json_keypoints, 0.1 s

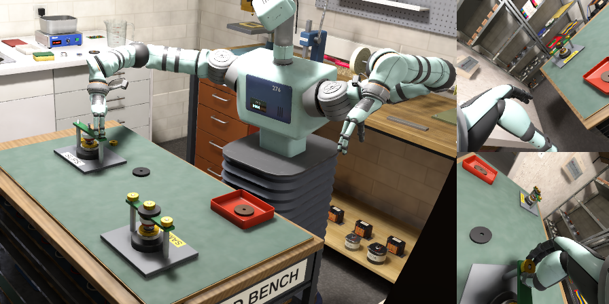R 572 -279 127, -1 -1 -100, 72 70 -2, 20, tips 13 24 104, 20 57 105, 5 57 105. L 397 459 282, 0 0 -100, -100 0 0, 81, tips 13 10 103, 18 -89 104, 3 -90 105. Camera 1548 995 767, -72 -57 -40, -64 76 7
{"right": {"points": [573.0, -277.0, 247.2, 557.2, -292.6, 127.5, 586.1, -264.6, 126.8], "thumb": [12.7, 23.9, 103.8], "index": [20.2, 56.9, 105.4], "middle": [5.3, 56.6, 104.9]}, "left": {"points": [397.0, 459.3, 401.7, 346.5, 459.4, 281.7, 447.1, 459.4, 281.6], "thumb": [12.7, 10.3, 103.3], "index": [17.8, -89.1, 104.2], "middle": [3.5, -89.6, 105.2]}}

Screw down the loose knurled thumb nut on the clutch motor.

{"right": {"points": [572.0, -277.2, 248.0, 559.2, -281.3, 128.1, 583.4, -274.1, 127.9], "thumb": [14.3, 34.7, 100.2], "index": [19.1, 48.7, 103.4], "middle": [5.3, 48.7, 103.0]}, "left": {"points": [397.2, 459.4, 401.5, 346.8, 459.5, 281.6, 447.4, 459.6, 281.5]}}
